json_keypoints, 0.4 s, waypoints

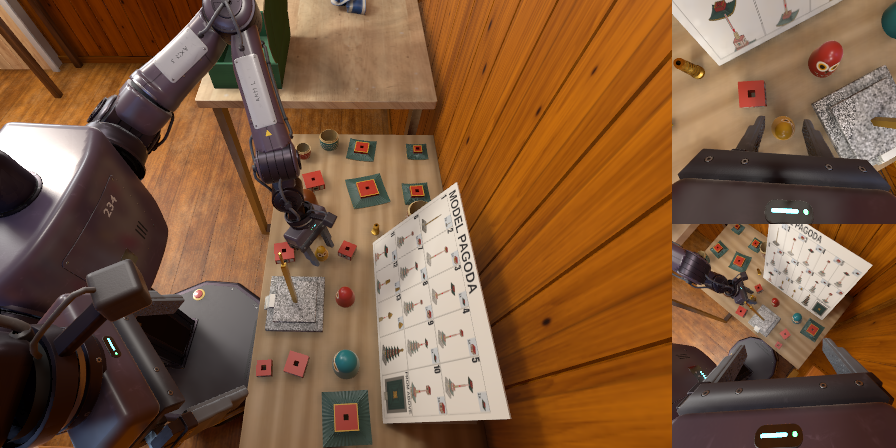R 382 -183 467, 30 35 -89, 73 -68 -2, 110. L 450 148 37, 33 -18 -92, -49 -87 0, 54. Base. Camera 528 -244 819, -5 52 -85, 100 8 -1
{"right": {"points": [346.2, -225.3, 573.8, 334.7, -138.9, 468.7, 429.8, -227.5, 466.0]}, "left": {"points": [409.7, 170.0, 148.0, 431.6, 115.8, 36.9, 467.5, 179.9, 37.0]}, "base": [0.0, 0.0, 0.000]}

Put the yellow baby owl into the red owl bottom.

{"right": {"points": [345.7, -225.1, 574.0, 334.2, -138.8, 468.9, 429.3, -227.4, 466.1]}, "left": {"points": [410.4, 169.8, 145.6, 440.7, 130.3, 34.6, 460.0, 164.8, 34.7]}, "base": [0.0, 0.1, 0.000]}
